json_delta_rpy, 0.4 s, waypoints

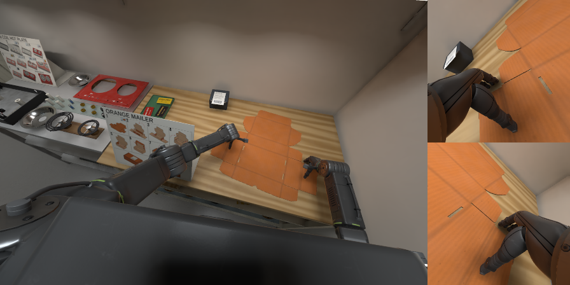R 460 -418 875, -8 2 -100, 96 -27 -9, 81, tips 12 -11 103, 17 86 105, 3 92 104, -11 90 102, -24 88 86. L 573 -23 875, -8 0 -100, -100 2 8, 81, tips 12 11 103, 17 -88 105, 4 -92 104, -11 -90 102, -24 -88 85. Base. Head 8 58. Camera 119 9 1566, 53 8 -85, 14 -99 0

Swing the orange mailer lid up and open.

{"right": {"position": {"x": -28.1, "y": 8.9, "z": -1.9}, "rotation": {"roll": 0.4, "pitch": 1.2, "yaw": 1.3}, "thumb": {"thumb_x": 0.1, "thumb_y": -0.1, "thumb_z": 0.0}, "index": {"index_x": 0.1, "index_y": 3.4, "index_z": -1.5}, "middle": {"middle_x": 0.1, "middle_y": -4.5, "middle_z": 2.1}, "ring": {"ring_x": -0.1, "ring_y": 0.6, "ring_z": -0.7}, "little": {"little_x": 0.0, "little_y": 0.0, "little_z": 0.1}}, "left": {"position": {"x": -38.1, "y": 14.0, "z": -2.0}, "rotation": {"roll": 0.0, "pitch": 1.2, "yaw": 0.1}, "thumb": {"thumb_x": 0.1, "thumb_y": 0.4, "thumb_z": 0.1}, "index": {"index_x": 0.1, "index_y": -2.5, "index_z": -0.8}, "middle": {"middle_x": -0.7, "middle_y": 3.8, "middle_z": 1.6}, "ring": {"ring_x": -0.1, "ring_y": 0.2, "ring_z": 0.1}}, "base": {"forward": -0.1, "left": -0.1, "turn_left": 0.0}}
